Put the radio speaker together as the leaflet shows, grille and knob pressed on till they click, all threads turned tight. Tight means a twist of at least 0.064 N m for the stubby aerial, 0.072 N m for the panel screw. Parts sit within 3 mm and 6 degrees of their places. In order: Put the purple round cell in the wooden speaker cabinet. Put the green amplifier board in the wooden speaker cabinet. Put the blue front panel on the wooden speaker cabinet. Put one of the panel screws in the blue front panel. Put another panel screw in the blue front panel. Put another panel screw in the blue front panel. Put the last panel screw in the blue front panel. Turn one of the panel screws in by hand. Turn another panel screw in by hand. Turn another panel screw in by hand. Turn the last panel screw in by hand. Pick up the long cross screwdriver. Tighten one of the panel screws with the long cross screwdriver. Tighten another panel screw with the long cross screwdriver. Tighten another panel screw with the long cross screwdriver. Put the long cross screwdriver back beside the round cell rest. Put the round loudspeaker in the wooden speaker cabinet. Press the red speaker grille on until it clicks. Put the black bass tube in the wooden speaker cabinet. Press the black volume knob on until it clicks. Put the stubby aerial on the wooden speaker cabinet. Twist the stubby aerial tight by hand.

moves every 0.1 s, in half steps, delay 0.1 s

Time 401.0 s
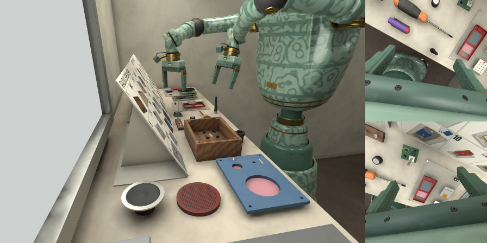C521 R488554501500600500428500569110e519485564 L543550485473595486455500590110e565471426

B518552456
B519557451
B520558450
B519555452
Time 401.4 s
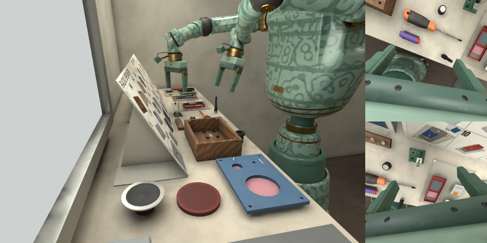C521 R491554495500600500439500579110e532485553 L543550471471595491470500595110e555471409

B517550457
R499500503 B514542464
B510532473
B506519484
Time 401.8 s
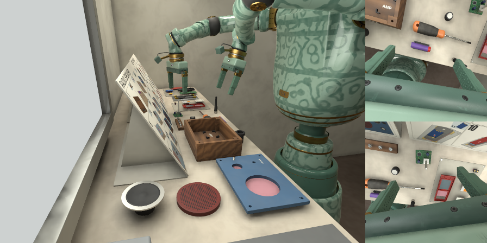C521 R492554491500600500449500586110e540485544 L541551461470595494481500598110e546471398

hold
hold
hold
hold
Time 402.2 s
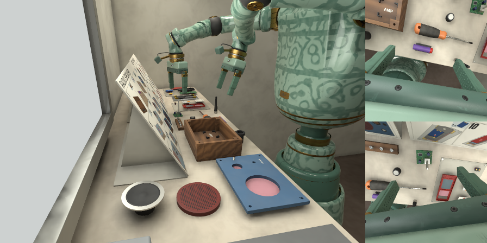C521 R492554491500600500449500586110e540485543 L541551461470595494482500598110e545472398

hold
hold
hold
R500498500500500500460 L500500500500500500476
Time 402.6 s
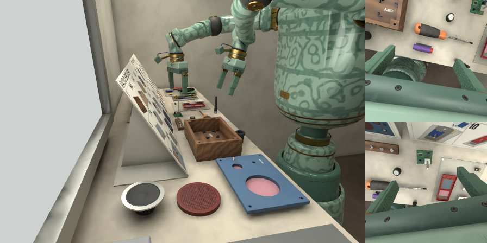C521 R492554491500600500449500586110e540485543 L541551461470595494482500598110e545471398

R502498499500500500460
R502498499500500500460 L502498499
R500500500500500500460
hold
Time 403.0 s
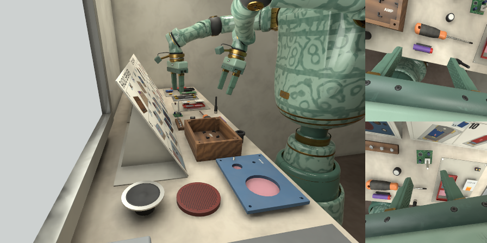C521 R492554491500600500449500586030e540485543 L541550461470595494482500598086e545471397

hold
L502510499
L502538499
L504564498
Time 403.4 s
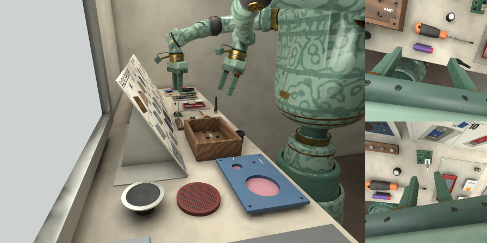C521 R492554491500600500449500586030e540485543 L541552461470595495482500598086e545472398

L504578498
L504582498
L506582500500502500500
L506576500
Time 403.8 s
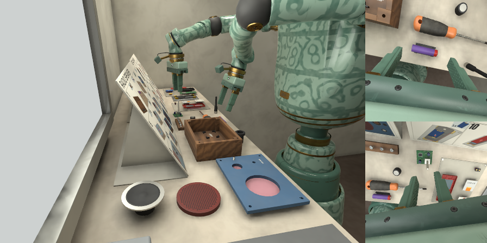C521 R492554491500600500449500586030e540485543 L542570461470595494482500598086e545483400

L502560499e507554501
L502542499e507548495
L501520497e504528494
hold
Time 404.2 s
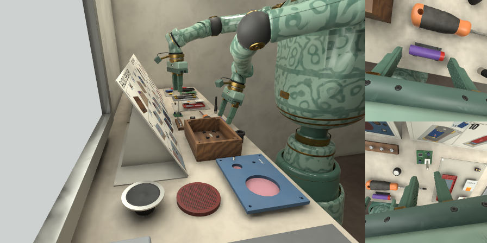C521 R492554491500600500449500586030e540485543 L542582461470595494482500598086e547496400

L500498500
hold
L500498500500500500460
L502498499500500500460
L502498499500500500460
hold
L500500500
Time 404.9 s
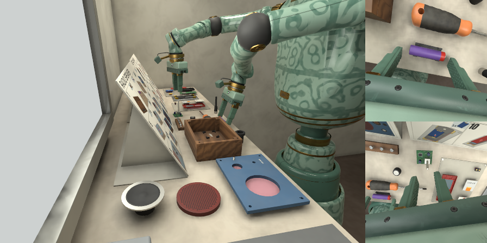C521 R492554491500600500449500586030e540485543 L542582461470595495482500598086e547496400

hold
L502500499500500500490
L502500499500500500490
L500490500500500500490
L500462500
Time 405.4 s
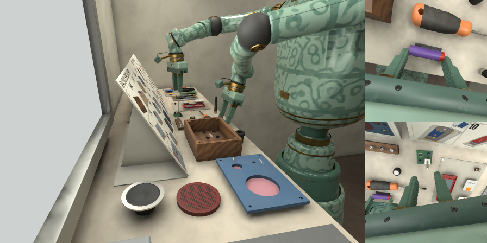C521 R492554491500600500449500586030e540485543 L542582461470595495482500598063e547496400

L497436493
L487426469500500496500
L474432442501500493500
L463452420501500493500
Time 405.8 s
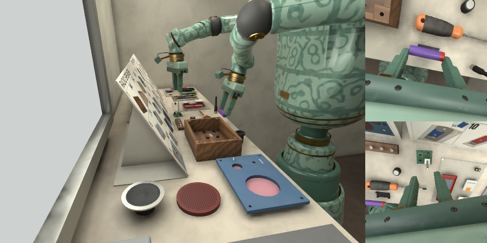C521 R492554491500600500449500586030e540485543 L541570458471596495483500598063e545487395

R502498499 L457470407500500494500
L455482402500500494500
L452488401500500494500
L453492402500500496500
